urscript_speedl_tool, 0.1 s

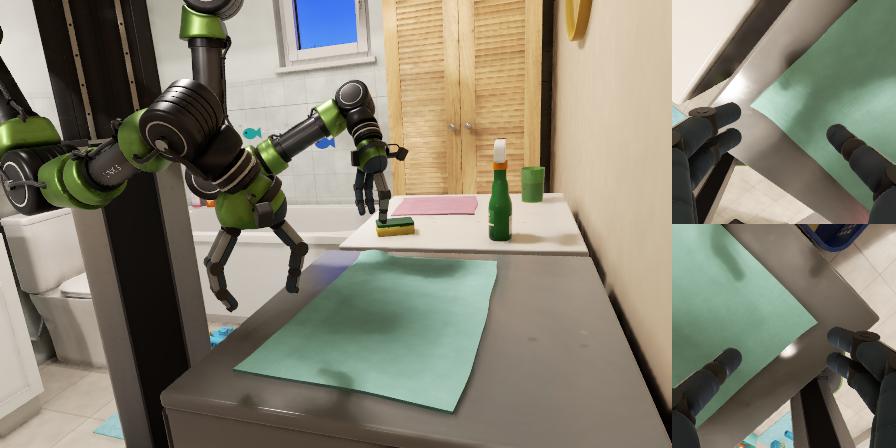R -120 231 593, -2 100 -2, -90 -3 -44, 69, tips 0 -44 145, 12 43 146, -12 43 147. L 61 230 986, -1 100 2, 31 2 -95, 70, tips 0 44 145, 12 -43 147, -12 -43 147. Camera 1191, -2 25 97, 100 9 0

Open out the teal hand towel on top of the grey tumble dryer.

speedl(in_tool([0.000, 0.000, 0.000, 0.00, 0.00, 0.00]), a=5) # right
rq_move(114) # right
set_thumb([0.000, 0.000, 0.000]) # right
set_index([0.000, 0.000, 0.000]) # right
set_middle([0.000, 0.000, 0.000]) # right
speedl(in_tool([0.000, 0.000, 0.000, 0.00, 0.00, 0.00]), a=5) # left
rq_move(114) # left
set_thumb([0.000, 0.000, 0.000]) # left
set_index([0.000, 0.000, 0.000]) # left
set_middle([0.000, 0.000, 0.000]) # left
